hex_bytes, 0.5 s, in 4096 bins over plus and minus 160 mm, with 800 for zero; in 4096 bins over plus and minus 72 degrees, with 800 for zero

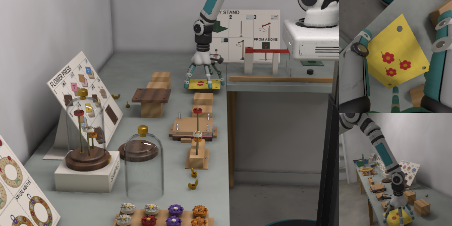R 142 690 2220, 0 100 0, -100 0 10, 158, tips 0 -90 147, 112 -37 129, 53 73 147, -52 73 147, -111 -36 131. Base. Camera 730, -1 35 94, 100 1 0

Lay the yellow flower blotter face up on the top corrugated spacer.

80C7FC818800800800009800800800800800800800800800800800800800800800800800800
